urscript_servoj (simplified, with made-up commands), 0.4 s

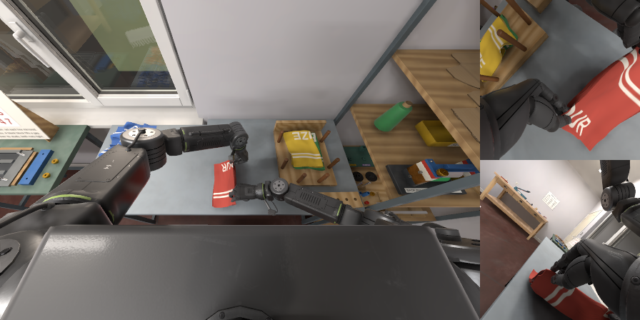R joints 14 35 -67 94 115 -30 -98, 288 28 91, 1 55 -83, 0 83 55, 1, tips 10 28 105, 20 40 105, 3 42 107, -8 36 47, -18 35 43. L joints 60 12 -97 70 67 -65 -26, 457 27 92, -1 55 -84, 0 84 55, 0, tips 14 -25 105, 20 -37 104, 6 -38 106, -8 -36 47, -18 -35 43. Torso joints 849. Base. Head 0 62. Camera 118 -1 760, 47 0 -88, 0 -100 0
right: servoj([0.2456, 0.6136, -1.1644, 1.6486, 2.0051, -0.5170, -1.7138])
right: rq_move(252)
right: set_thumb([0.010, 0.028, 0.105])
right: set_index([0.020, 0.040, 0.105])
right: set_middle([0.003, 0.042, 0.107])
right: set_ring([-0.008, 0.036, 0.047])
right: set_little([-0.018, 0.035, 0.043])
left: servoj([1.0412, 0.2010, -1.6929, 1.2193, 1.1700, -1.1430, -0.4472])
left: rq_move(255)
left: set_thumb([0.014, -0.025, 0.105])
left: set_index([0.020, -0.037, 0.104])
left: set_middle([0.006, -0.038, 0.106])
left: set_ring([-0.008, -0.036, 0.047])
left: set_little([-0.018, -0.035, 0.043])
set_torso([0.849])
set_base([0.000, 0.000, 0.0000])
set_head([0.0005, 1.0806])

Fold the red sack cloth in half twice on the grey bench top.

right: servoj([0.2329, 0.7271, -1.1565, 1.5969, 1.9600, -0.5557, -1.7194])
right: rq_move(255)
right: set_thumb([0.014, 0.050, 0.097])
right: set_index([0.017, 0.032, 0.101])
right: set_middle([0.004, 0.032, 0.100])
left: servoj([0.9175, -0.0074, -1.6246, 0.8944, 1.2033, -0.9474, -0.6088])
left: set_thumb([0.014, -0.045, 0.097])
left: set_index([0.017, -0.031, 0.101])
left: set_middle([0.004, -0.029, 0.100])
left: set_ring([-0.009, -0.035, 0.047])
left: set_little([-0.018, -0.034, 0.044])
